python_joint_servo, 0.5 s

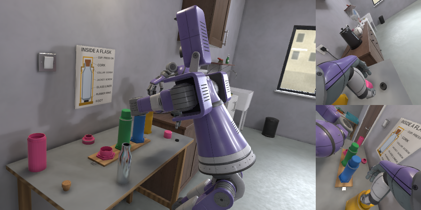R joints 94 73 -50 114 103 -75 -18, 446 -240 297, 0 0 -100, 54 84 0, 47, tips 15 16 124, 24 78 125, 6 78 125, -10 41 66. L joints 92 -12 -94 100 44 -66 43, 267 -283 112, 0 0 -100, -28 96 0, 41, tips 15 -19 124, 24 -74 126, 6 -75 126, -10 -40 66. Torso joints 432. Base. Camera -240 931 571, 47 -85 -24, -85 -51 13
right.servo_j([1.639, 1.278, -0.869, 1.995, 1.805, -1.303, -0.310])
right.gripper.move(0.047)
right.move_thumb(0.015, 0.016, 0.124)
right.move_index(0.024, 0.078, 0.125)
right.move_middle(0.006, 0.078, 0.125)
right.move_ring(-0.010, 0.041, 0.066)
left.servo_j([1.613, -0.216, -1.648, 1.745, 0.760, -1.158, 0.751])
left.gripper.move(0.041)
left.move_thumb(0.015, -0.019, 0.124)
left.move_index(0.024, -0.074, 0.126)
left.move_middle(0.006, -0.075, 0.126)
left.move_ring(-0.010, -0.040, 0.066)
torso.move(0.432)
base.move(0.000, 0.000, 0.000)

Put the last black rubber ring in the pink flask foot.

right.servo_j([1.639, 1.278, -0.869, 1.996, 1.806, -1.302, -0.311])
right.move_thumb(0.016, 0.015, 0.124)
right.move_middle(0.007, 0.077, 0.125)
left.servo_j([1.370, -0.222, -1.616, 1.525, 0.813, -1.011, 0.206])
left.move_index(0.024, -0.075, 0.125)
left.move_middle(0.006, -0.075, 0.125)
